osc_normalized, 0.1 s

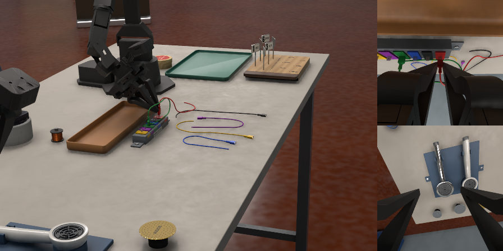R 395 -469 199, -1 1 -100, 1 100 1, 66. L 274 212 49, 72 12 -69, -12 99 5, 8. Camera 1020 -1024 542, -44 83 -35, 89 46 -3

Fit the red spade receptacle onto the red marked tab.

[0.000, 0.000, 0.000, 0.000, 0.000, 0.000, -1.00, 0.000, -0.002, -0.002, 0.005, -0.003, -0.006, 1.00]
